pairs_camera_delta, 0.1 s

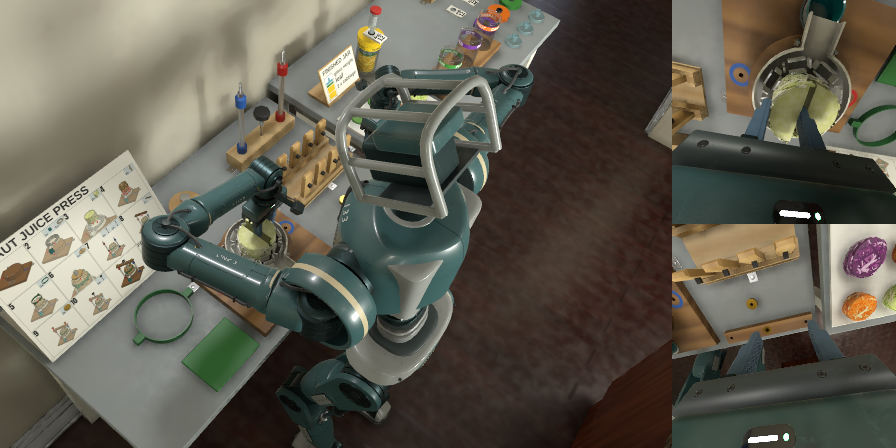R 104 -221 1615, -10 55 83, 60 -63 49, 64. L -177 4 1504, -11 55 83, -60 62 -50, 36. Base. Camera 1395, 11 -56 -82

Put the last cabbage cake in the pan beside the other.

R: position x=+0 y=+0 z=+0 | L: position x=-1 y=+4 z=+6 rotation rx=+0.0 ry=+0.0 rz=+0.0 grip=-1 | base forward=+0 left=+0 turn_left=+0.0
